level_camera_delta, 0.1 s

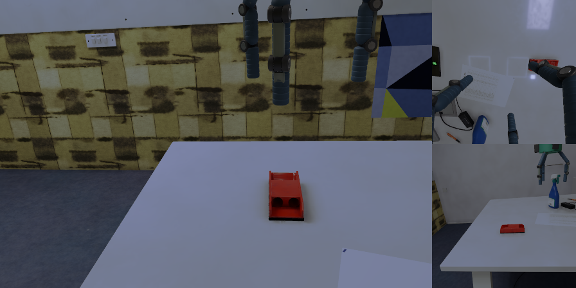R 85 100 405, 0 100 0, -60 0 80, 128. Camera 1128, -2 38 93, 100 6 0

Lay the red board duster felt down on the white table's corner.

R503518540500504500500
